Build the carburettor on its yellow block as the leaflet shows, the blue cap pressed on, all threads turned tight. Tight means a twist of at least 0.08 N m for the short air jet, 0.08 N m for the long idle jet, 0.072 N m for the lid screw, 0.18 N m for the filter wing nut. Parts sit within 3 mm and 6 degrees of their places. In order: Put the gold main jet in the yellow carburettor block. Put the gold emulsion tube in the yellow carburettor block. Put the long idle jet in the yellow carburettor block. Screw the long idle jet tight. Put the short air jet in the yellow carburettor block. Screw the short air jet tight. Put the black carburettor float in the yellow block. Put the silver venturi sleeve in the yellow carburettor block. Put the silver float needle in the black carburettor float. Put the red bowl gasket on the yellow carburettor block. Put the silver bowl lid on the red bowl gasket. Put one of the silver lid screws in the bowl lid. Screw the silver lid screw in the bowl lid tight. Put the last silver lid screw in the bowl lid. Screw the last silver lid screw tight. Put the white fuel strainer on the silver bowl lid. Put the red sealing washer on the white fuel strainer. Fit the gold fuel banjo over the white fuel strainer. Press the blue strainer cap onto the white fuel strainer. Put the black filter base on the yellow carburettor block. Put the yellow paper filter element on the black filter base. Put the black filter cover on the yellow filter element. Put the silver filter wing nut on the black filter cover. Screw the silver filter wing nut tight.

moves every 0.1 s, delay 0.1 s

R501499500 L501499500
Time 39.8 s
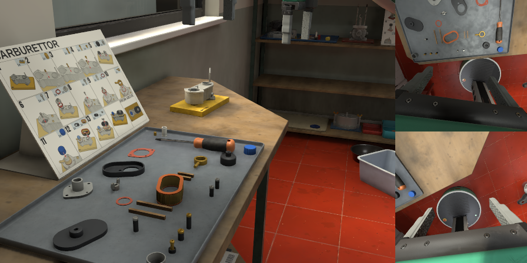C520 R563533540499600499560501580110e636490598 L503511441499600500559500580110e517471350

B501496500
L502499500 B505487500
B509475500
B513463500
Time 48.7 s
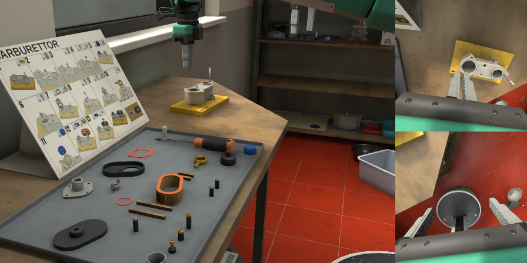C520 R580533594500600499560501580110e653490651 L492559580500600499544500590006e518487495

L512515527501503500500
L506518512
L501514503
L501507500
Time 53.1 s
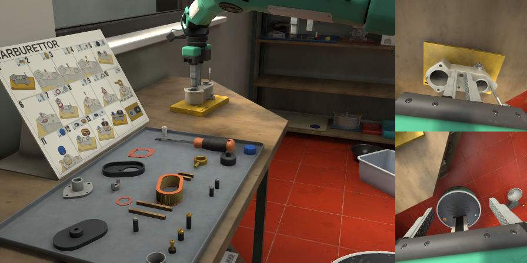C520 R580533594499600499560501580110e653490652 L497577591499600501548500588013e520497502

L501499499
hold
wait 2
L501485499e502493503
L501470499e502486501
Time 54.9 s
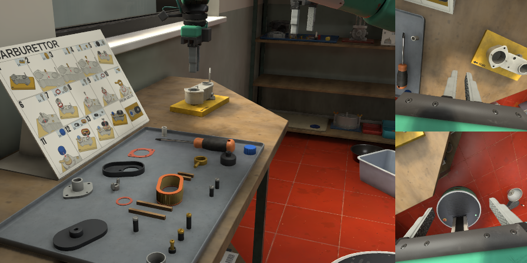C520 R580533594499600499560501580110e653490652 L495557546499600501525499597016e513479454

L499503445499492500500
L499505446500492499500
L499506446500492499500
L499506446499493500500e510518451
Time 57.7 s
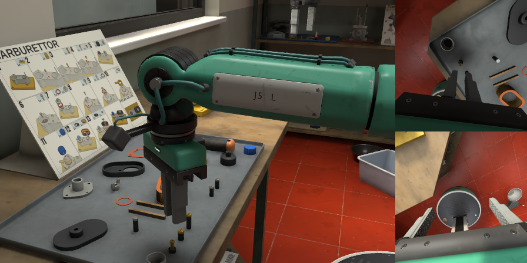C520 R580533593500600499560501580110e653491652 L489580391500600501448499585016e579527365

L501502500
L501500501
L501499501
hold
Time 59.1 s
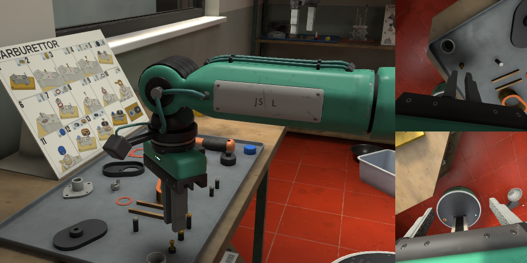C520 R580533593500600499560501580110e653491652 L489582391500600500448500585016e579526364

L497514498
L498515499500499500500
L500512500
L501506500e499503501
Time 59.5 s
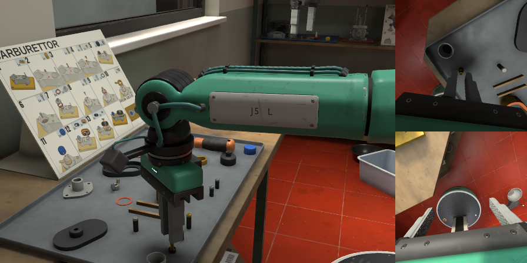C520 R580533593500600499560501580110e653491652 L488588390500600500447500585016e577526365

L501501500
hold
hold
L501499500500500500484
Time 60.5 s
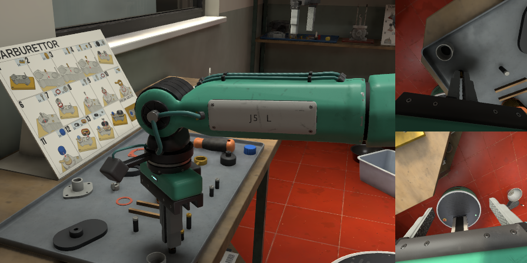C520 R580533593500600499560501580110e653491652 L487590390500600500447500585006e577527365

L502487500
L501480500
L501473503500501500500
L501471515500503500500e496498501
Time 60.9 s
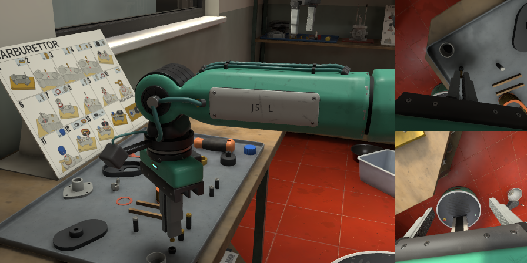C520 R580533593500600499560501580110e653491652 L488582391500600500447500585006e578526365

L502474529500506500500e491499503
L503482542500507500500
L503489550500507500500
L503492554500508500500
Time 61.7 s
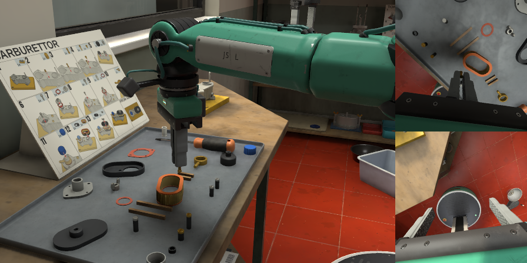C520 R580533593500600500560501580110e653491652 L489572428500600500466500594006e564520369

L504494555500508500500
L504494555501508501500
L504494554501508500500
L504494553500508500500
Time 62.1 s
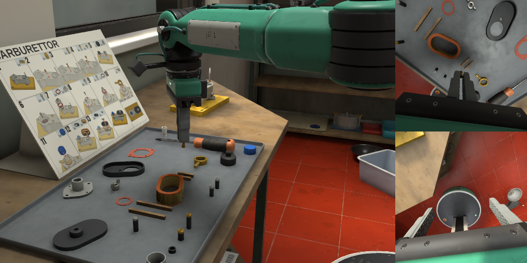C520 R580533593500600500560501580110e653491651 L491569456500600500479500598006e546509380

L503494553500508500500
L503494554501508500500e466475537
L503493554501508500500
L504493554501508501500
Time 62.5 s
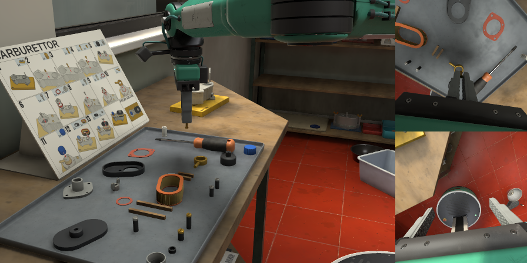C520 R580533594500600500560501580110e653490651 L492567479500600500491500600006e531498396

L504494554501508501500
L503494553500508500500
L503494554500508500500e477483548
L503494554501508501500e480485550
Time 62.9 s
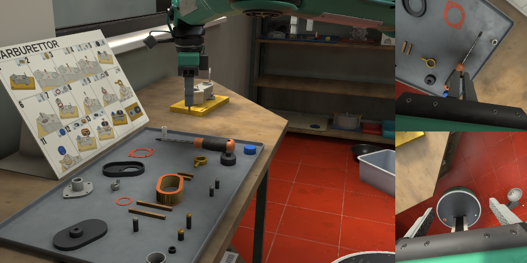C520 R580533593500600500560501580110e653490651 L493565503500600500504500600006e520491416

L503493554501508501500e483489549
L504494553500508500500e485492551
L504494553500508500500e488493552
L504495553501508501500e491496552
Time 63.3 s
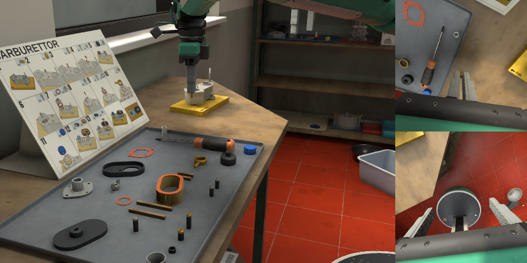C520 R580533594500600500560501580110e653490651 L494563524500600500515500599006e515487433

L504496554501508501500e493500553
L503496554500508500500e496500554
L503497554500508500500e499501555
L503497553501507501500e502503554
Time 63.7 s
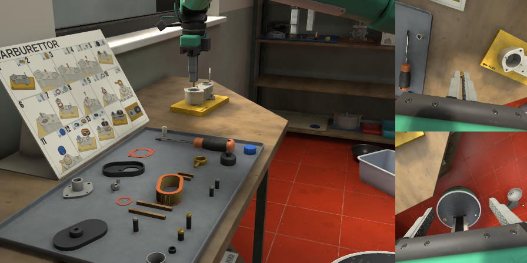C520 R580533594500600500560501580110e653490651 L495562549500600500527500596006e512486456

L503498553501507501500e505505553
L503498553501508500500
L503500553501508500500
L503504552501508501500
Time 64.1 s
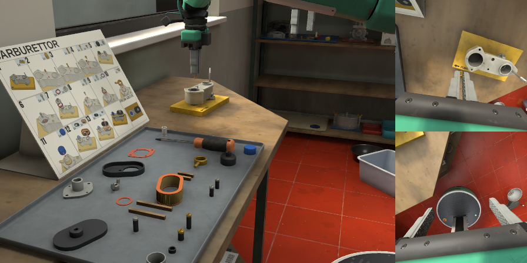C520 R580533594500600499560501580110e653490651 L496562576500600500539499592006e515489485

L503508547500508501500
L502515532500505501500e514514538
L501519516501503501500
L500514504
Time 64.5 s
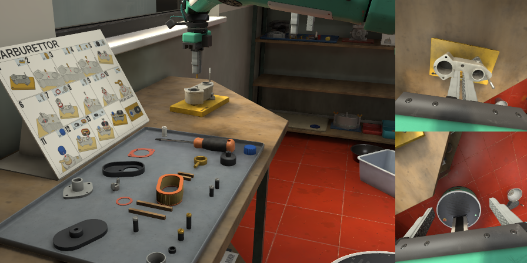C520 R580533594499600499560501580110e653490652 L497568591500600500547500588006e520495501

L499507499
L499503498
L500502499
L501501499
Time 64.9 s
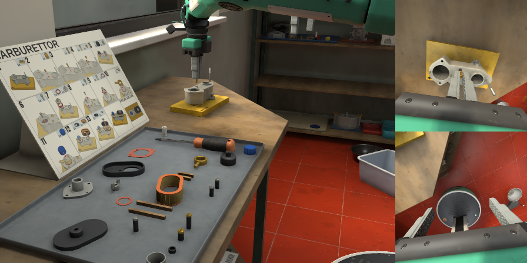C520 R580533594499600499560501580110e653490652 L497571591499600501547500588006e520497502

hold
hold
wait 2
L500499498
hold
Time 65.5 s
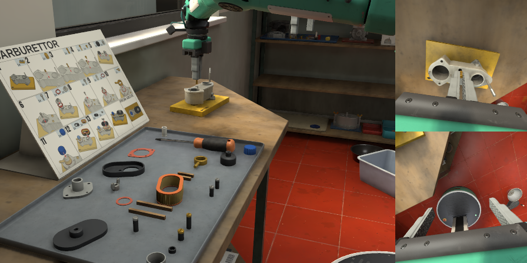C520 R580533594499600499560501580110e653490652 L497571591499600501547500588006e520497501

L500500498
hold
L501499498
hold
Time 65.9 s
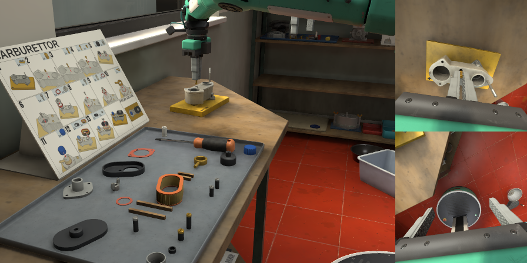C520 R580533594499600499560501580110e653490652 L497571591499600501547500588006e520497501

hold
L501501499
L501503499
L500504499
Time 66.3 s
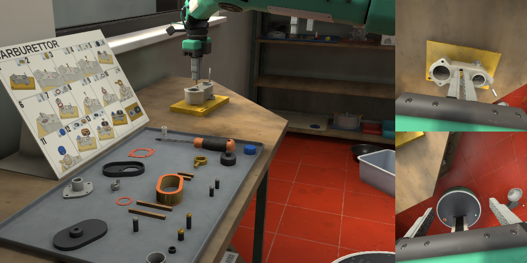C520 R580533594499600499560501580110e653490652 L497572591499600501547500588006e520497501

L500504499
L501504499
L501504499
L500504499
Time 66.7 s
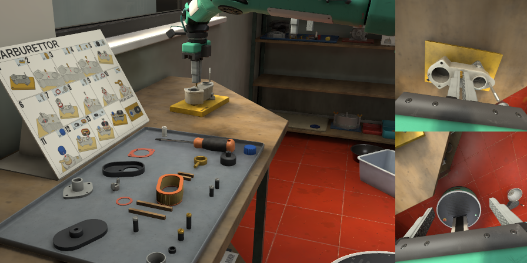C520 R580533594499600499560501580110e653490652 L497574591499600501547500588006e520499501

L500504499
L501504499
L501504498500500500510
L501502499500500500507
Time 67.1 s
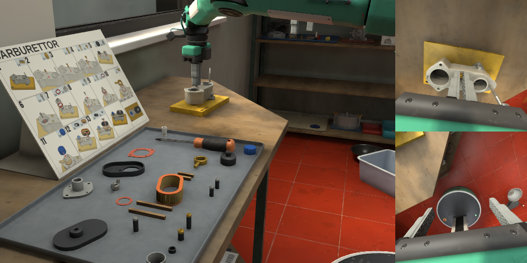C520 R580533594499600499560501580110e653490652 L497576591499600501547500588010e520500502

hold
hold
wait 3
L500485499
L500471499
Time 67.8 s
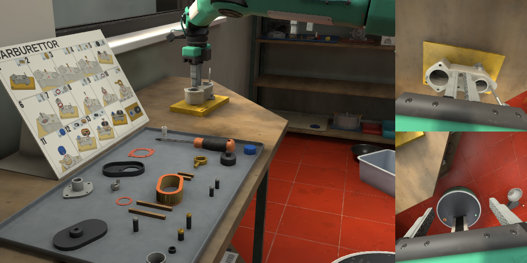C520 R580533594499600499560501580110e653490652 L497576591499600500547500588013e520499501

L501465498e502483500
L501466496e502482499
L501470485500497500500
L500476471500494500504
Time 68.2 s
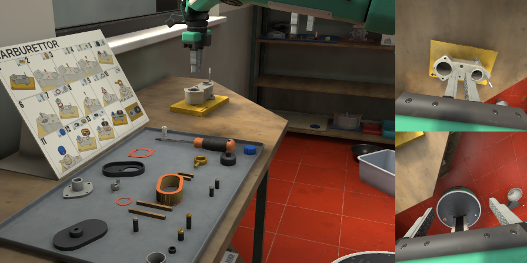C520 R580533594499600499560501580110e653490652 L497562589499600501547500588013e519490497

L499485457500492500500
L500493449500492500500
L500498446500492499500e489493452
L500499446500491499500e493491451
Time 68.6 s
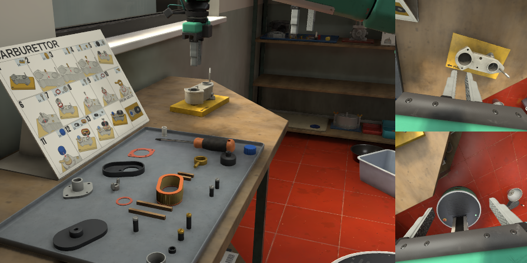C520 R580533594499600499560501580110e653490652 L497556570499600501536500593017e513485476

L500501447499491499500
L500501447499492500500
L500502446499492500500
L501503446500491499500
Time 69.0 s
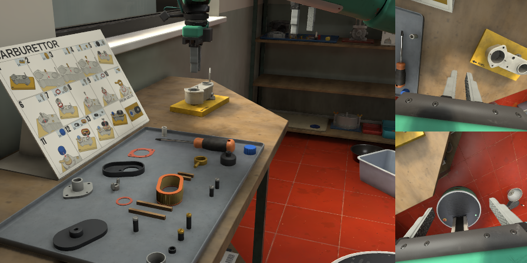C520 R580533594499600499560501580110e653490652 L496557547499600501524500597017e512484453

L500503447500491499500e504504453
L500504447499492500500e507503454
L501505447499492500500e509507455
L501505447500492499500e512509453
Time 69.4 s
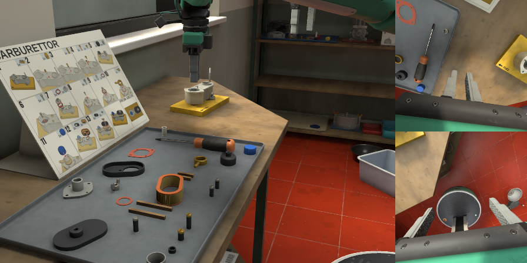C520 R580533594499600499560501580110e653490652 L496558527499600501512500599017e514485436

L500506448500492499500e514510455
L500506448499491500500
L501505448499491500500
L500505448499492500500
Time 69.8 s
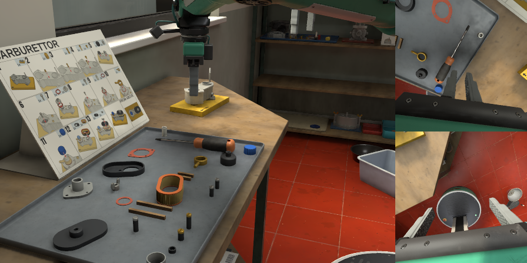C520 R580533593500600499560501580110e653490652 L495562503500600501499499600017e521490414

L500506447500492500500
L501506448500492500500
L501505448499492500500
L501505448499491500500
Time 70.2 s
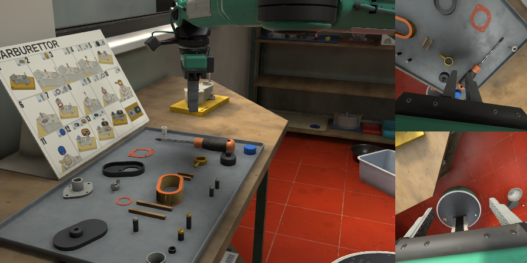C520 R580533593500600499560501580110e653490651 L495565477499600501485499599017e536502390

L501505449500491500500
L500505449500492500500
L500505448499492500500
L501505448499492499500e532523479
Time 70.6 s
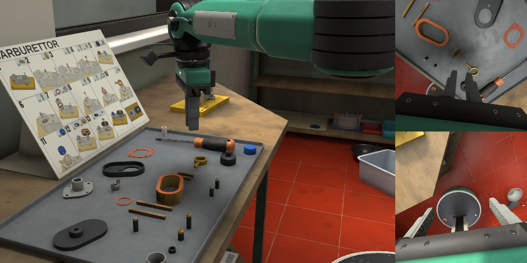C520 R580533593500600499560501580110e653491652 L494568454499600501472499596017e552512376

L501505448499492500500e533525481
L500506449500491500500
L500506448500491500500
L501506448499492500500
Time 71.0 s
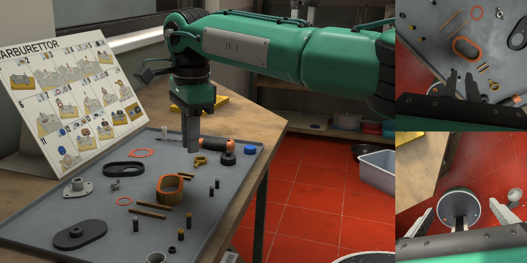C520 R580533593500600499560501580110e653490652 L494570434500600501462499592017e563520370

L501508450499492500500e524514492
L500511454499492500500e521514494
L500515467499494500500
L501517481500496500500
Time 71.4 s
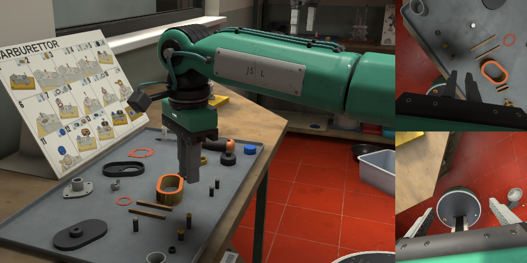C520 R580533593500600499560501580110e653491652 L494574411500600501450499587017e575527366

L501512492
L501506498
L501502501499500501500
L501500501
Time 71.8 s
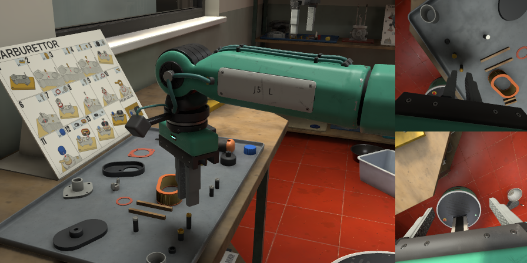C520 R580533594500600499560501580110e653491652 L494580406500600501447500585017e578527365

hold
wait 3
L502498501
L502498502
hold
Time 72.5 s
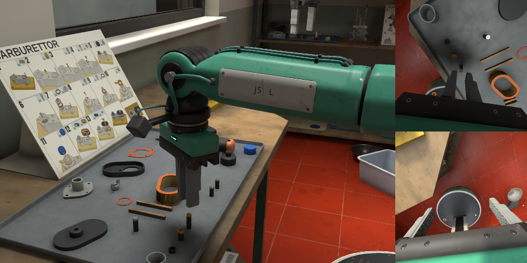C520 R580533593500600499560501580110e653491652 L494580407500600500447500585017e578527365

L501499500
hold
L501500500
L501507500
L502513500
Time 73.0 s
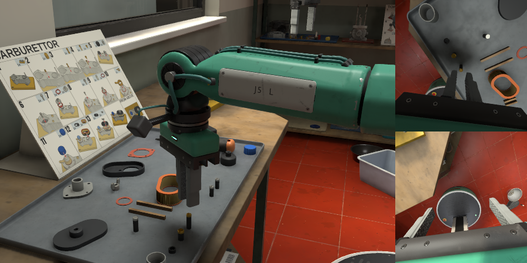C520 R580533593500600499560501580110e653491652 L494581407500600500447500585017e578527365

L502513500e499502501
L501510500e499503501
L501506500
hold
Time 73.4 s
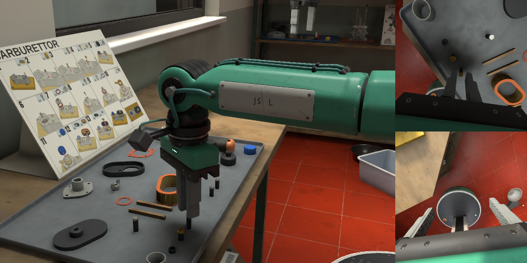C520 R580533593500600499560501580110e653491652 L494587407500600500447500585017e578528365

hold
L501499500500500500483
L501499500
hold
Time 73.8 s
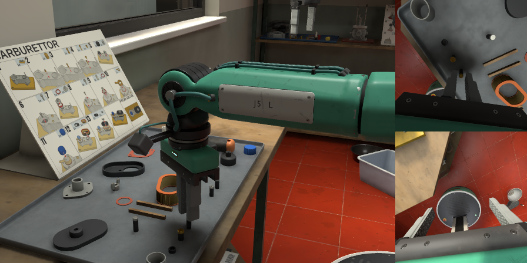C520 R580533593500600499560501580110e653491652 L494587407500600500447500585008e578528365

hold
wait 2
L501494500
L501490500
L501486500
